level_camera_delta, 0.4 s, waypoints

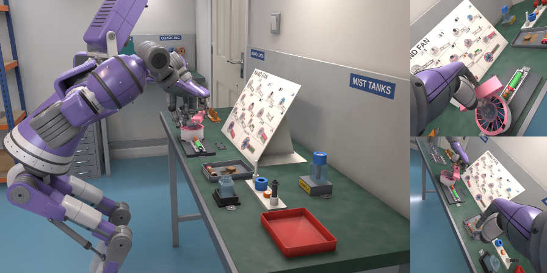R -71 292 1040, 0 100 -1, 67 0 74, 2, tips 15 34 124, 16 59 125, 6 44 74, -10 40 66. L -27 368 1406, 0 100 1, -98 0 22, 17, tips 15 -25 124, 15 -69 125, 6 -45 63, -10 -43 56. Base. Camera 480, 0 31 95, 100 1 0

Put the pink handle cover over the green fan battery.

R500500500500500500501t500500500i500500500m500500500r500500500 L495516413499460500485t501488497i501513497m500500500r500500500 B500500500
